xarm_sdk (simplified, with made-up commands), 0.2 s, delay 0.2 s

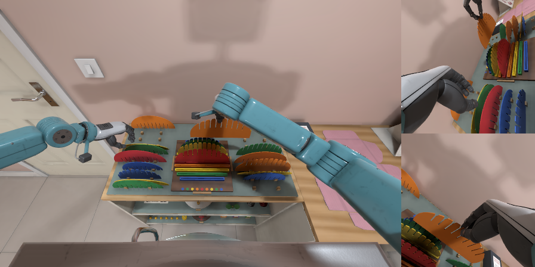R 508 -70 292, 9 -5 -99, 99 -7 9, 0, tips 15 39 124, 21 52 125, 4 53 125. L 454 283 215, 11 -9 -99, -75 64 -14, 20, tips 15 -29 125, 21 -64 126, 4 -64 125. Base. Head 0 52. Camera 100 0 726, 61 0 -79, 0 -100 0
right.set_servo_cartesian([508.0, -70.0, 292.4, 174.7, 2.2, 85.9])
right.set_gripper_position(0)
right.move_thumb(14.8, 39.4, 123.8)
right.move_index(20.5, 51.6, 125.0)
right.move_middle(4.0, 52.9, 124.8)
left.set_servo_cartesian([454.4, 282.8, 215.0, -172.2, 0.3, -130.5])
left.set_gripper_position(179)
left.move_thumb(14.9, -29.3, 124.6)
left.move_index(20.9, -64.5, 125.6)
left.move_middle(4.0, -64.4, 125.0)
base.move(0.0, 0.0, 0.0)
head.move(0.0, 52.0)

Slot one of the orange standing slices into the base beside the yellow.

right.set_servo_cartesian([491.3, -9.2, 235.9, 175.2, 2.6, 87.0])
right.move_thumb(16.1, 48.7, 120.6)
right.move_index(20.1, 45.1, 122.3)
right.move_middle(4.2, 50.2, 123.7)
left.set_servo_cartesian([454.3, 282.7, 214.9, -172.1, 0.2, -130.4])
left.move_thumb(15.0, -29.3, 123.7)
left.move_index(20.9, -65.2, 124.9)
left.move_middle(4.0, -65.2, 125.0)
head.move(-0.2, 52.0)
